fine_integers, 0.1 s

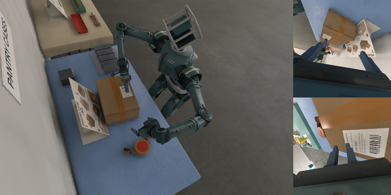R 430 22 196, 8 66 -75, -9 -74 -67, 23. L 492 376 327, 12 -74 -66, 98 20 -3, 110. Base. Camera 758 761 1240, -34 -48 -81, -89 44 11
43048,2241,19560,-24094,1438,-592,2276,49152,37631,32740,15156,18775,-7189,11000,0,0,0

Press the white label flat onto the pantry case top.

42701,-751,22344,-24079,1436,-606,5827,49134,37609,32757,15159,18776,-7185,11000,0,3,-1
